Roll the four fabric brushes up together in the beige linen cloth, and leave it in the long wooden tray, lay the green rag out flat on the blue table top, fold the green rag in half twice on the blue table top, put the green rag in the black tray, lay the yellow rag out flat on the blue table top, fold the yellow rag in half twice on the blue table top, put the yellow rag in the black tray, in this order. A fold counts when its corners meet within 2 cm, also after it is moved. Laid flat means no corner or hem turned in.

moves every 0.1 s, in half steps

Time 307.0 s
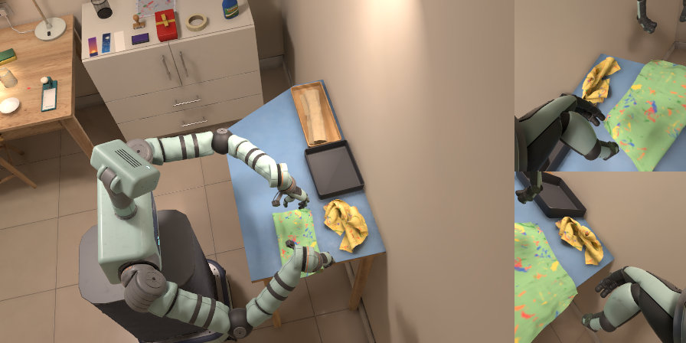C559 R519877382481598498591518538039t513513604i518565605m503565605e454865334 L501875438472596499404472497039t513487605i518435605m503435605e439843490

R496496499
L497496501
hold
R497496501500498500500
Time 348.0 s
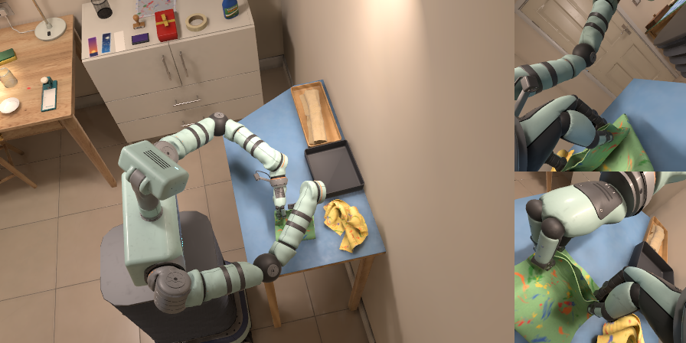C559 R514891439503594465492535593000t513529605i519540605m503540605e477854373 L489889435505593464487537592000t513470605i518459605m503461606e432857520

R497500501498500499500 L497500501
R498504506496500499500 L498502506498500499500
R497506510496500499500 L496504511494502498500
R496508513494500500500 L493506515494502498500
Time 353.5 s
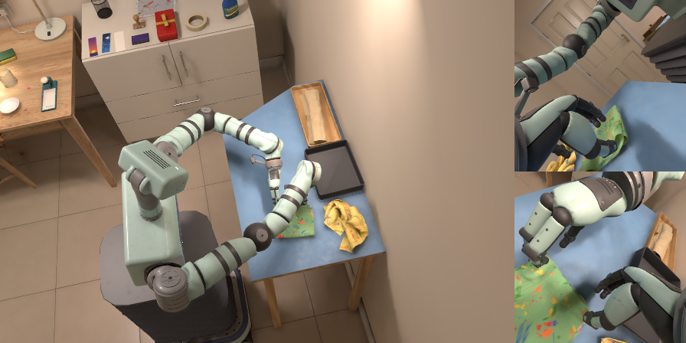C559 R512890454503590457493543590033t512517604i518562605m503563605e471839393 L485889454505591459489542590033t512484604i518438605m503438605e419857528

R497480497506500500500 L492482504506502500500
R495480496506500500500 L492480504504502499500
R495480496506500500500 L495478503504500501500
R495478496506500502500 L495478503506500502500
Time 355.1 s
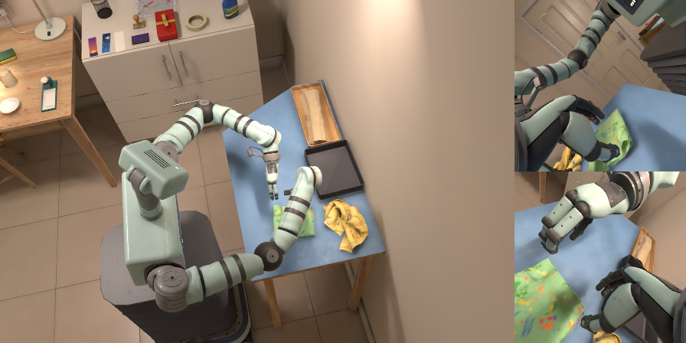C559 R512881449505596473492528596048t512510604i518570605m503570605e479842378 L483881457504594465490535593050t512492604i518429606m503429606e420850531

R502486434523496495500
R502486427525496493500 L502498492504500499500
R500488425528496492500 L506498487506500500500
R500490425528496492500 L510498482508502500500
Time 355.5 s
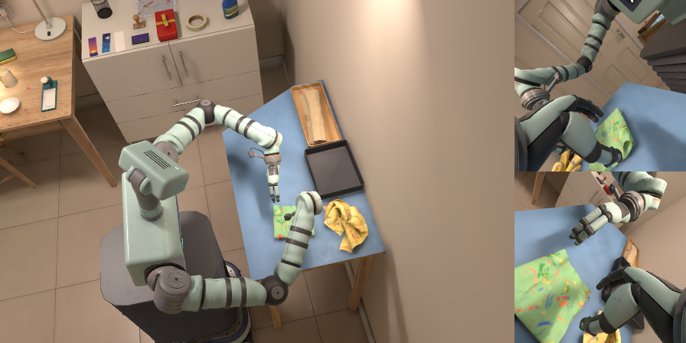C559 R513879434512599493490509599050t512508604i518571605m503571605e482852355 L484881455503595468490532594057t512496604i518426605m503426605e421850530

R502492425527498494500 L515500479512502502500
R502496427527498494500 L517502478513502500500
R500498427528498492500 L515502478513502500500
R498500426528498492500 L513504477512502502500
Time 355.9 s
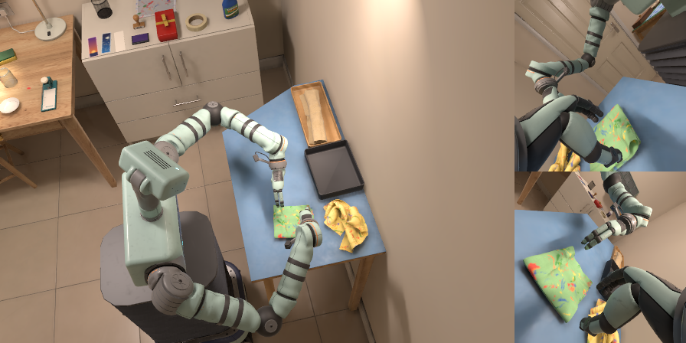C559 R513879419518597514489488599050t512508604i518571605m503571605e476862335 L488883451502597477491523597057t512496604i518426605m503426605e428848527

R495502427528498492500 L515504478510502501500
R494504427528500492500 L515504478511502499500
R494506427528500492500 L515504479511500499500
R493510429528500492500 L514506481508500500500e527490479
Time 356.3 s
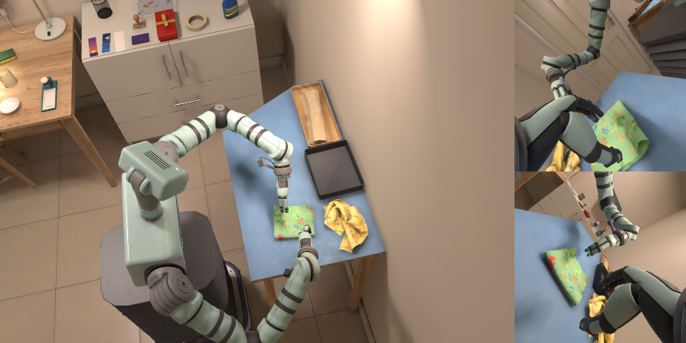C559 R513880403524591535487468594050t512508604i518571605m503571605e464872318 L492885446501599485492515599057t512496604i518426605m503426605e435847522

R492512431528502492500e430548461 L515508479508502500500e528492477
R492514432525502493500e432546470 L514508481508502500500
R491518436525502493500 L512510481508500500500
R493518441525504493500 L514510481509500499500
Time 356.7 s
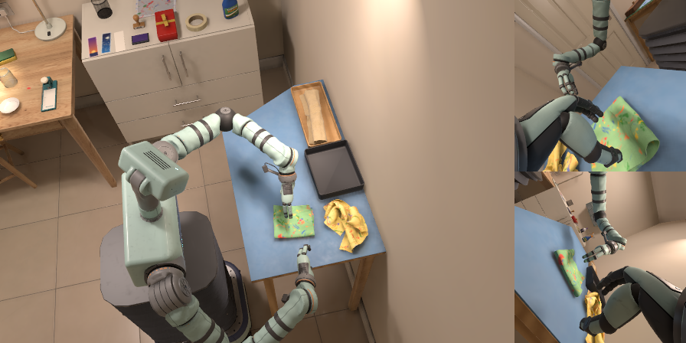C559 R511883389530580552486450585050t512508604i518571605m503571605e448882310 L495887442500600491493509599057t512496604i518426605m503426605e441846517

R494522446525504493500 L514510481509500499500
R493534450525504495500 L512514483508500500500
R493544454525506495500 L514514483506502500500
R495550461520506496500 L511514485506502500500
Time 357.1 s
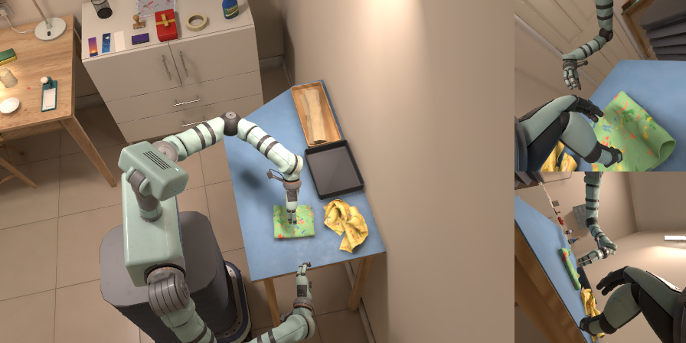C559 R510892378535567565487435575050t512508604i518571605m503571605e435890310 L499891438500600497494503600057t512496604i518426605m503426605e445846512

R496552467518504497500 L509512486504500499500
R495544475514502496500 L507510490504500499500
R497532484509502497500 L504508493
R497518491504502499500
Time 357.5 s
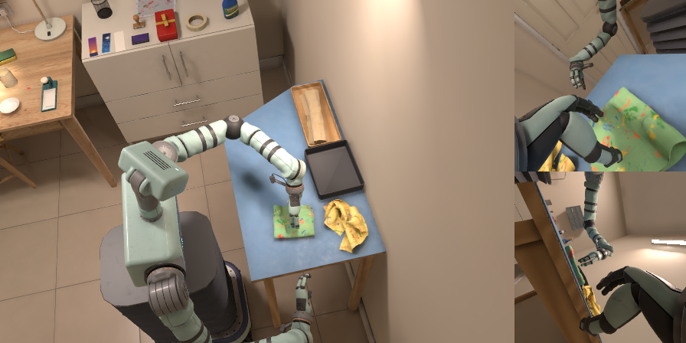C559 R510901373538560571487428568050t512508604i518571605m503571605e428895314 L501894436500600500494500600057t512496604i518426605m503426605e448847508

L498498499
hold
hold
R499496502
hold
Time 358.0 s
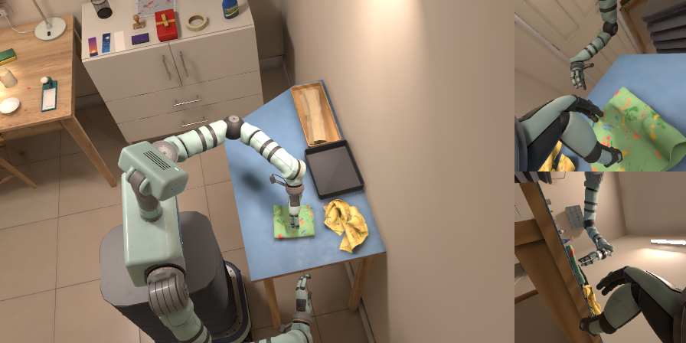C559 R510901373538560570487428568050t512508604i518571605m503571605e428895315 L501894436500600500494500600057t512496604i518426605m503426605e448847508

L497498501
L499498504
hold
hold
hold
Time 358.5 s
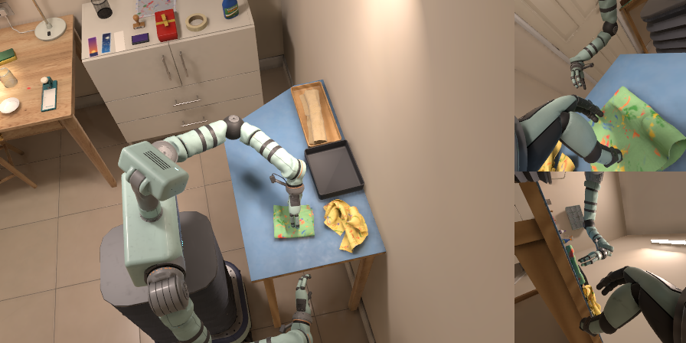C559 R510901373538560570487428568050t512508604i518571605m503571605e428895315 L501894437500600500494500600057t512496604i518426605m503426605e448847508

L498502499
L496506499
L496512501
L497516501
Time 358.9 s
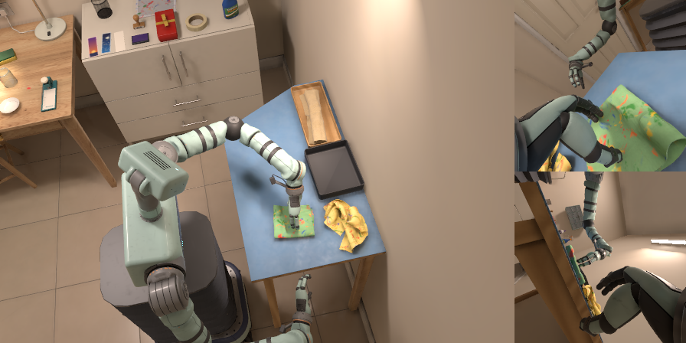C559 R510901373538560570487428568050t512508604i518571605m503571605e428895315 L501896437500600500494500600057t512496604i518426605m503426605e448848508

L498518499
L498516499
L499512502
L498508499
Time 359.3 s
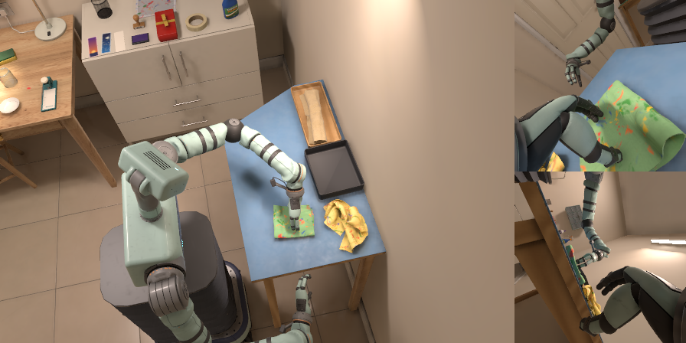C559 R510901373538560570487428568050t512508604i518571605m503571605e428895315 L501900436500600500494500600057t512496604i518426605m503426605e447851507

L498502493
L500498487500498500500
L500498479t501500500
L502496473500498500500
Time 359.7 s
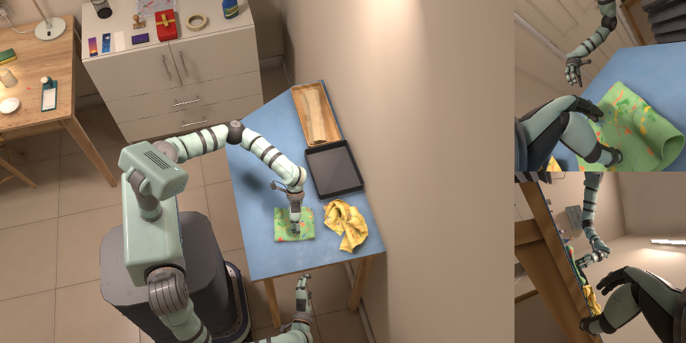C559 R510901373538560570487428568050t512508604i518571605m503571605e428895315 L501901434500600500493500600058t512496604i518426605m503426605e448851506

L503496471500496500500
L501498471
L501498477501498498500
L500496485
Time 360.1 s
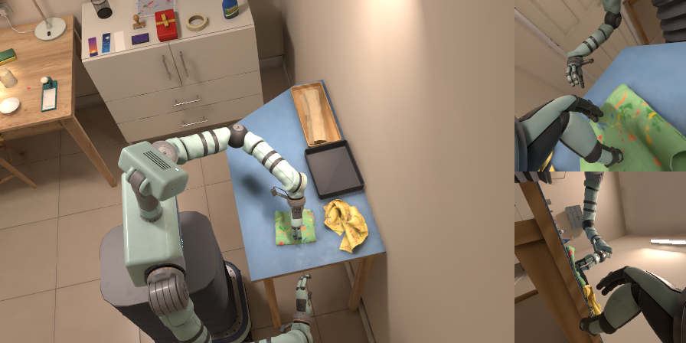C559 R510901373538560570487428568050t512508604i518571605m503571605e428895315 L502900427500600500491500600058t513496604i518426605m503426605e451851502

L498496493500498500500
hold
hold
hold
L503498471500498500500
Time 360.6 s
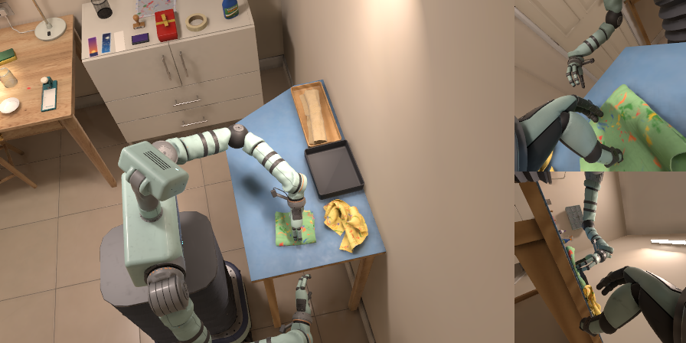C559 R510901373538560570487428568050t512508604i518571605m503571605e428895315 L502900426500600500490500600058t513496604i518426605m503426605e451851501

L506498447500496500500
L504496461500496500500
hold
hold
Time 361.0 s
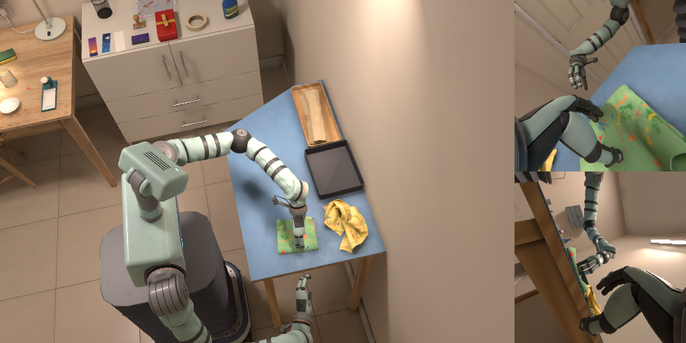C559 R510901373538560570487428568050t512508604i518571605m503571605e428895315 L503900419499600500488500599058t513496604i518426605m503426605e454851496

hold
hold
hold
R500500494 L502498467501496498500
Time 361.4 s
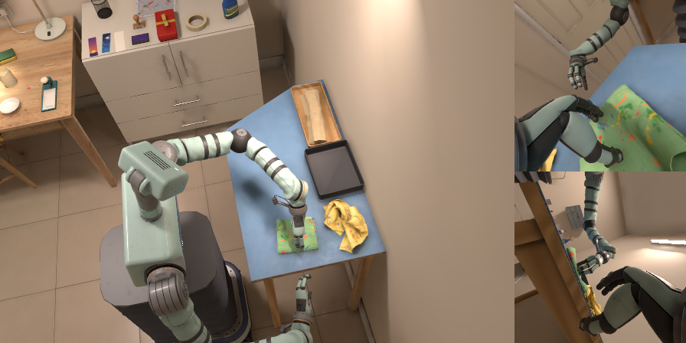C559 R510901373538560570487428568050t512508604i518571605m503571605e428895315 L503900419499600500488500599058t513496604i518426605m503426605e454851496

R500504487 L508498435501492498500
R500506479 L512496422498490499500
R504508474 L510496421498492499500
R502508480 L509498425500492500500
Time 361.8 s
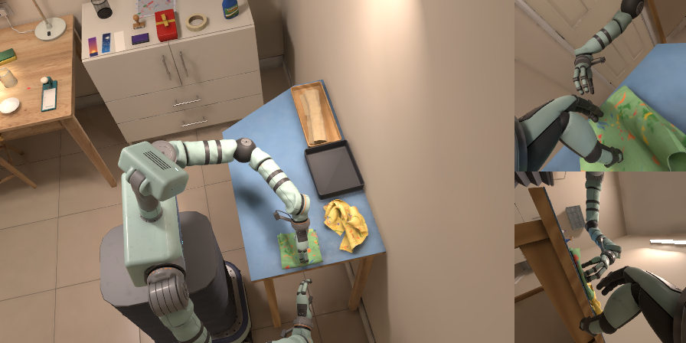C559 R511903369538560570487428568050t512508604i518571605m503571605e428894313 L506900403499600500482500598058t513496604i518426605m503426605e459851483

R500504487 L508496433501492498500
L504496461
R498496499
hold
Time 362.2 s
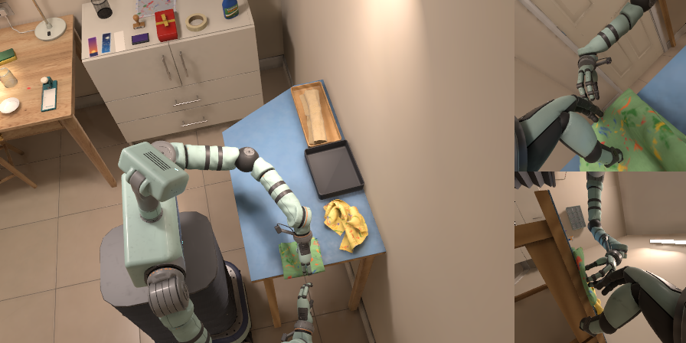C559 R511904367538560570487428568050t512508604i518571605m503571605e428894313 L507900394500600500478500598058t513496604i518426605m503426605e461851475

hold
hold
hold
hold
hold
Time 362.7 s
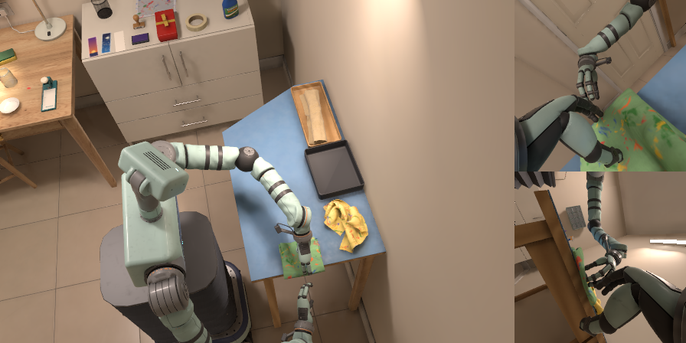C559 R511904367538560570487428568050t512508604i518571605m503571605e428894313 L507900394500600500478500598058t513496604i518426605m503426605e460851475

R498498506
hold
R499496504
hold
hold
